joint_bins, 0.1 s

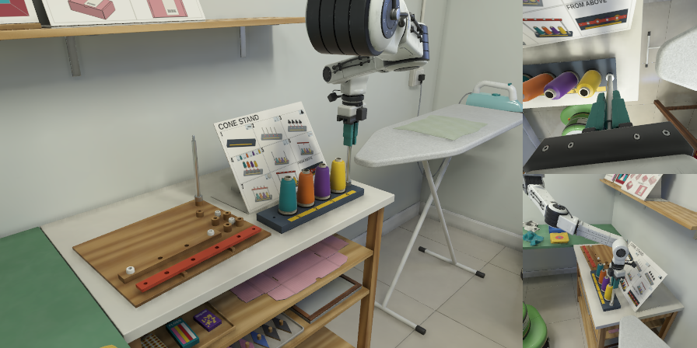R joints 101 79 -104 60 88 -73 158, 468 -643 984, 0 0 -100, -31 -95 0, 13. Torso joints 584. Base. Camera 176 641 1396, 40 -84 -38, -91 -42 -2

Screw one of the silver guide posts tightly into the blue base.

128 128 128 128 128 128 129 0 128 128 128 128
